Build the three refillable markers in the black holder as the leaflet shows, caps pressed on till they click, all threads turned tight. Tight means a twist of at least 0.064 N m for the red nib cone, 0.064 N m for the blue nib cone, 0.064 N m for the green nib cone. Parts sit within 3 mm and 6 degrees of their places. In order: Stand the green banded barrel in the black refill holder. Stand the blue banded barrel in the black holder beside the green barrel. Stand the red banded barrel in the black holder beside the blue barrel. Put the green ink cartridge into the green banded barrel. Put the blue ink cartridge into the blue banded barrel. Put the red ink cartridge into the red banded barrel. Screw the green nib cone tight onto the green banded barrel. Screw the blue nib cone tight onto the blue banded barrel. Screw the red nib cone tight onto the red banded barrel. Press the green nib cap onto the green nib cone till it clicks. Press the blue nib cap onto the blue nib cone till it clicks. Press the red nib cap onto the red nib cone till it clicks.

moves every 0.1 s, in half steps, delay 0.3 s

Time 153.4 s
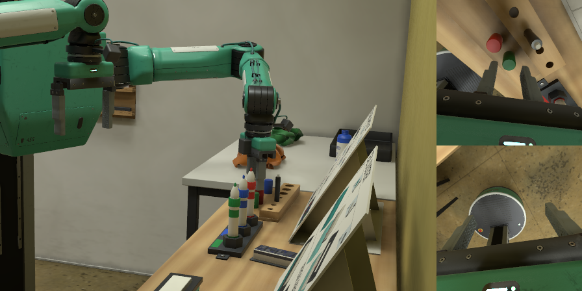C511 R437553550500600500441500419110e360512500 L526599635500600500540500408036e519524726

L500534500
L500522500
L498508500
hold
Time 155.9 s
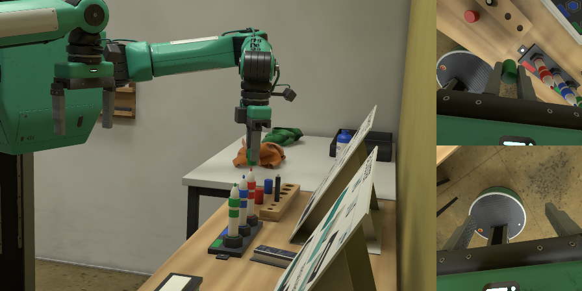C511 R437553550500600500441500419110e360512500 L522577616500600501522500402023e521514709

L478476406498510500500e486490406
L478480406498510500500e480488402
L476484404498510498500e474494400
L476490402500512498500e468502400
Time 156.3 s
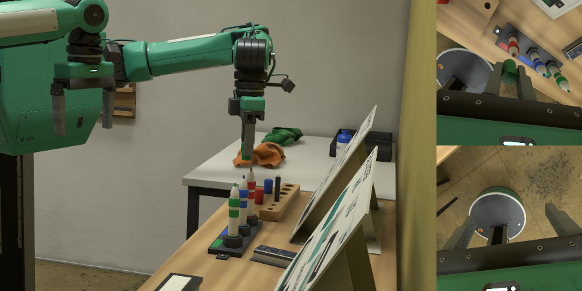C511 R437553550500600500441500419110e360512500 L518570595501600501514500401023e520511688

L480500408500516500500e466510404
L482516422498518500500e470520418
L488526446498516500500e478526442
L494526474498512498500e488520468
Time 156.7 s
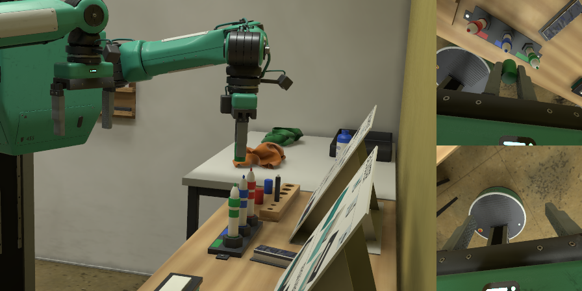C511 R437553550500600500441500419110e360512500 L513567573501600501506501400023e515509666

L500520494e496512488
L500508502498502500500
hold
hold
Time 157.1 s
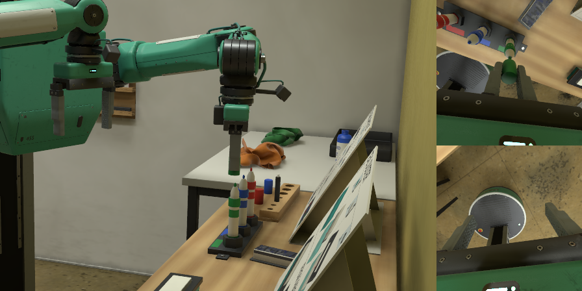C511 R437553550500600500441500419110e360512500 L510572560501600501494501400023e510513653

L500498502
L500500502
L502504504
L504506504
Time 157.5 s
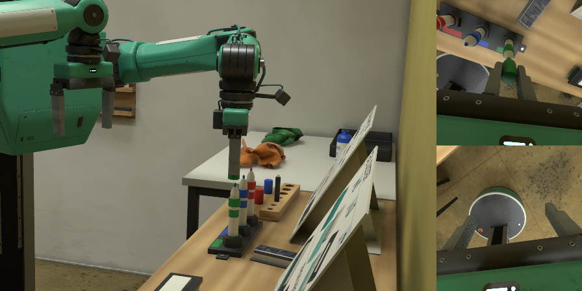C511 R437553550500600500441500419110e360512500 L510573560501600500493500400023e510513653

L504508504
L502516504
L500524504
L500528504
